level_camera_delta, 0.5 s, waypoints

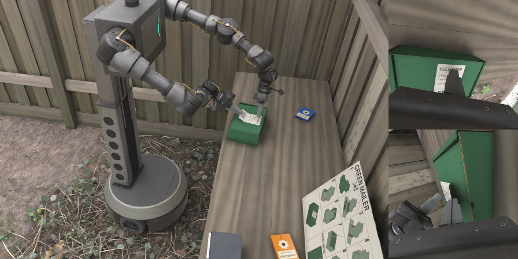R 243 1050 1372, 81 50 -30, -47 87 17, 0. L 335 1042 1343, -13 93 -35, -32 -37 -87, 0. Base. Camera 1948, 0 65 76, 100 -1 0

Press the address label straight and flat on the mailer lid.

R500500500 L500517500500500500501 B500500500
